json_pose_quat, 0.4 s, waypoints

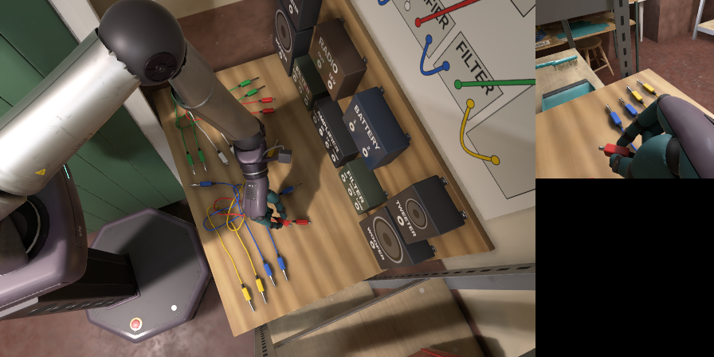R 522 -113 70, 43 -48 -76, -75 -67 0, 1, tips 17 36 124, 16 58 126, 6 45 62, -10 43 56, -22 42 51. Base. Camera 404 -233 892, 15 27 -95, 92 -38 4
{"arm": {"position": [0.522, -0.113, 0.070], "rotation": [0.141, 0.857, -0.384, 0.314], "gripper": 0.001, "thumb": [0.017, 0.036, 0.124], "index": [0.016, 0.058, 0.126], "middle": [0.006, 0.045, 0.062], "ring": [-0.010, 0.043, 0.056], "little": [-0.022, 0.042, 0.051]}, "base": [0.000, 0.000, 0.000]}

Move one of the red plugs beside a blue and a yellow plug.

{"arm": {"position": [0.482, -0.116, 0.072], "rotation": [0.194, 0.773, -0.533, 0.283], "gripper": 0.000, "thumb": [0.018, 0.051, 0.119], "index": [0.018, 0.043, 0.120], "middle": [0.006, 0.044, 0.063], "little": [-0.021, 0.041, 0.052]}}
